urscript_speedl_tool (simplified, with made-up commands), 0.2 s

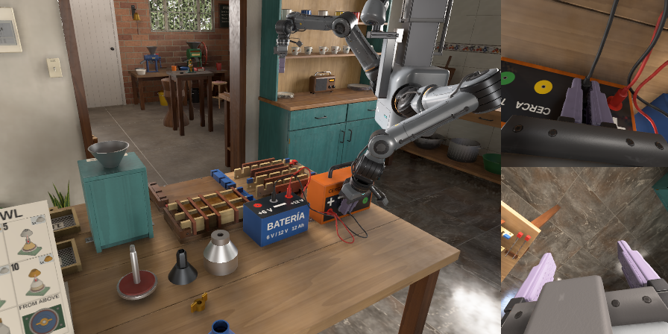R 171 225 1901, 0 100 0, 11 0 99, 94. L 337 584 1039, -14 91 38, -86 8 -50, 13. Base. Camera 638, 1 38 92, 100 -1 0

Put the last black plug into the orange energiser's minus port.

right: speedl(in_tool([0.000, 0.000, 0.000, 0.00, 0.00, 0.00]), a=5)
right: rq_move(0)
left: speedl(in_tool([-0.042, -0.001, 0.015, 0.00, -0.06, 0.01]), a=5)
left: rq_move(254)
set_base([-0.001, 0.001, 0.00])
